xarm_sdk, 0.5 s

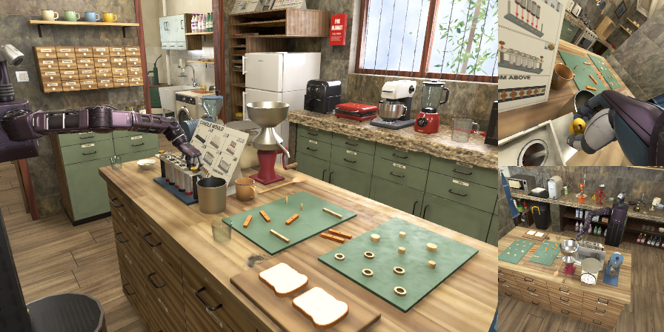R 628 -430 1049, 0 0 -100, 53 -85 0, 23, tips 13 19 104, 20 54 106, 6 55 106, -9 36 47, -18 35 43. Base. Camera 4 -1658 1537, 56 76 -33, 80 -60 -1
arm.set_servo_cartesian([628.5, -430.0, 1049.2, 179.9, -0.1, 31.9])
arm.set_gripper_position(238)
arm.move_thumb(13.4, 19.1, 104.4)
arm.move_index(19.5, 53.7, 106.0)
arm.move_middle(5.8, 55.0, 105.7)
arm.move_ring(-8.9, 35.9, 47.0)
arm.move_little(-18.4, 35.3, 43.0)
base.move(0.0, 0.0, 0.0)

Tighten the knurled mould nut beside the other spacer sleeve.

arm.set_servo_cartesian([629.0, -428.8, 1049.0, 180.0, -0.4, 71.3])
arm.set_gripper_position(331)
arm.move_thumb(12.3, 17.6, 104.4)
arm.move_index(19.5, 60.7, 104.8)
arm.move_middle(5.0, 61.0, 105.5)
arm.move_ring(-8.8, 34.5, 53.3)
arm.move_little(-18.6, 33.5, 47.3)
